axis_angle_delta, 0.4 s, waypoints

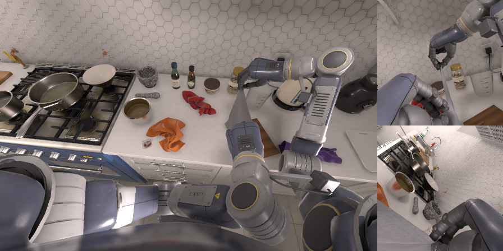R 533 -156 725, 31 32 -90, 13 92 37, 0, tips 16 45 122, 24 54 125, 6 52 124, -10 43 56, -22 42 51. L 312 -155 724, 42 -34 -84, -91 -20 -37, 0, tips 16 -46 122, 24 -53 125, 6 -51 123, -10 -43 56, -22 -42 50. Base. Head 6 57. Camera 103 5 1095, 54 5 -84, 10 -100 0

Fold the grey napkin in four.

right position: 0.0 -0.4 0.0; rotation: -0.95 0.28 0.10 0.1; thumb: 0.2 1.4 -0.7; index: -0.3 -0.8 -0.3; middle: 0.0 -0.6 -0.3; ring: 0.0 0.0 0.0; little: 0.1 -0.1 0.0
left position: 0.0 -0.4 -0.1; rotation: -0.74 -0.20 -0.64 0.2; thumb: 0.2 -1.5 -0.7; index: -0.2 0.9 -0.4; middle: -0.1 0.5 -0.3; ring: 0.0 0.0 0.0; little: 0.0 0.0 0.0
